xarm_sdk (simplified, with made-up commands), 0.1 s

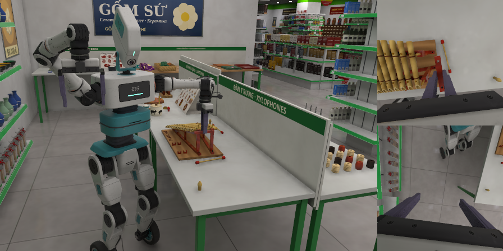R 419 -429 447, 0 0 -100, 50 87 0, 128. L 433 255 176, 1 -1 -100, 89 -45 1, 17. Base. Camera 1503 -956 739, -67 68 -31, 71 71 2
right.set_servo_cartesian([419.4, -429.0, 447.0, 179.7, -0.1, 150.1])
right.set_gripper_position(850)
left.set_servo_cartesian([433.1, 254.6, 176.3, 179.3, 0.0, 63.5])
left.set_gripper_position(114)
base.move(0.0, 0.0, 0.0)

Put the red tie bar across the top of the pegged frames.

right.set_servo_cartesian([419.5, -429.1, 447.1, 179.8, -0.1, 150.1])
left.set_servo_cartesian([410.4, 286.8, 212.5, 180.0, -0.1, 61.9])
left.set_gripper_position(0)
base.move(-0.3, 0.0, 0.0)
